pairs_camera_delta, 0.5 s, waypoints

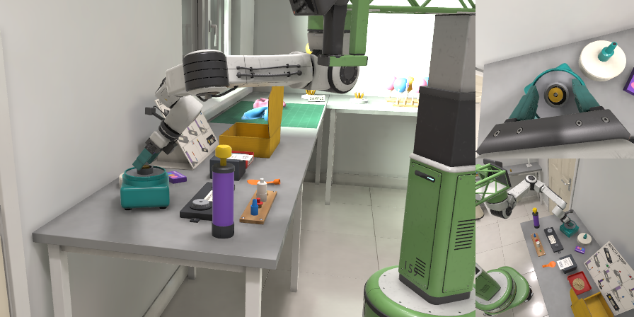R -289 9 1523, -63 69 36, 26 -24 93, 66. Base. Camera 537, 1 -97 -26

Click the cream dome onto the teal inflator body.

position x=-20 y=-38 z=+62 rotation rx=+0.7 ry=-6.5 rz=+2.4 grip=-8 | base forward=+0 left=+0 turn_left=+0.0
